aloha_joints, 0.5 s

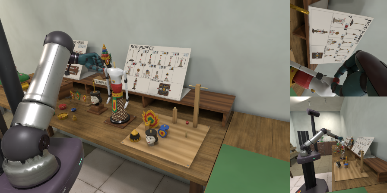R joints -88 51 36 63 -98 102 34, 114 586 286, 85 -40 -35, 43 90 0, 4, tips 16 32 124, 16 58 126, 7 45 63, -10 43 56, -22 42 51. Torso joints 586. Base. Camera 446 -422 592, -10 90 -42, 99 9 -4
[-1.539, 0.899, 0.625, 1.095, -1.705, 1.775, 0.586, 0.04, 0.016, 0.032, 0.124, 0.016, 0.058, 0.126, 0.007, 0.045, 0.063, -0.010, 0.043, 0.056, -0.022, 0.042, 0.051, 0.586, 0.000, 0.000, 0.000]

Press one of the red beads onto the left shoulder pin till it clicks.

[-1.538, 0.898, 0.625, 1.096, -1.705, 1.775, 0.586, 0.12, 0.016, 0.026, 0.124, 0.015, 0.063, 0.126, 0.007, 0.045, 0.064, -0.010, 0.043, 0.057, -0.021, 0.041, 0.052, 0.586, 0.000, 0.000, 0.000]
